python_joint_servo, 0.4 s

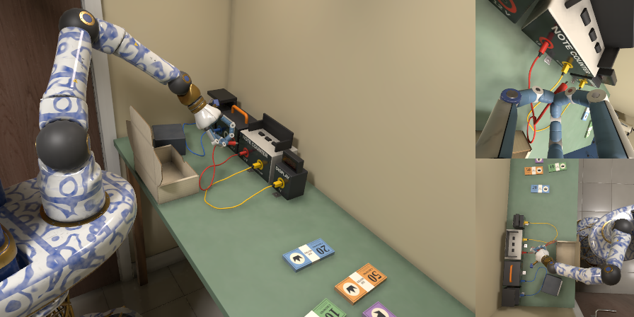R joints 130 -52 125 107 5 25 112, 582 -63 118, 30 -57 -76, -30 -82 49, 1, tips 0 -9 133, 5 3 129, -8 7 133. Torso joints 541. Base. Camera -314 -730 745, 70 49 -52, 60 -80 6
arm.servo_j([2.261, -0.915, 2.177, 1.862, 0.083, 0.431, 1.957])
arm.gripper.move(0.001)
arm.move_thumb(0.000, -0.009, 0.133)
arm.move_index(0.005, 0.003, 0.129)
arm.move_middle(-0.008, 0.007, 0.133)
torso.move(0.541)
base.move(0.000, 0.000, 0.000)

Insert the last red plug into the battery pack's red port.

arm.servo_j([2.199, -1.014, 2.250, 1.818, 0.067, 0.271, 1.888])
arm.gripper.move(0.000)
arm.move_thumb(0.000, 0.002, 0.125)
arm.move_index(-0.004, -0.003, 0.122)
arm.move_middle(0.006, -0.004, 0.121)
